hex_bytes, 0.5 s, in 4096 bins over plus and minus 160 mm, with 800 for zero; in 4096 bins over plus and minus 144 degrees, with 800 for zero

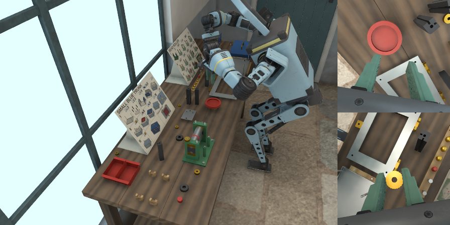R 253 859 1751, 16 87 -46, -96 3 -28, 26. L 192 883 1404, 1 100 -1, -40 1 92, 42. Base. Camera 1083, -4 62 78, 100 7 0

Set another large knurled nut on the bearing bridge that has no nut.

95E86A88C81881F7B6DB78008008008008008009EB800800800
